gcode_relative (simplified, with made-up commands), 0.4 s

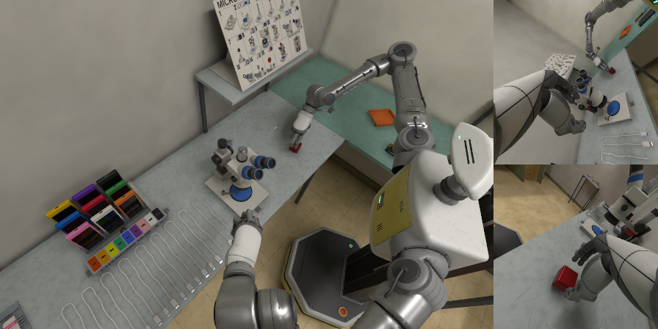R 468 -328 77, 1 3 -100, 23 97 3, 60, tips 12 13 134, 26 89 135, 7 88 135, -11 43 72. L 547 278 340, 37 -40 -84, 6 91 -41, 48, tips 13 -19 134, 25 -83 135, 7 -83 135, -11 -44 71. Base. Camera 501 492 995, 13 -54 -83, -94 -34 7

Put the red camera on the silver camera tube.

T1 G91 G1 X-0.4 Y1.2 Z-27.3 A0.0 B0.0 C0.0 S41.5
T1 M100 (thumb) 1.7 10.1 -0.1
T1 M100 (index) 0.1 -10.4 0.0
T1 M100 (middle) 0.0 -10.3 0.0
T2 G91 G1 X0.0 Y0.0 Z0.0 A0.0 B0.0 C0.0 S47.4
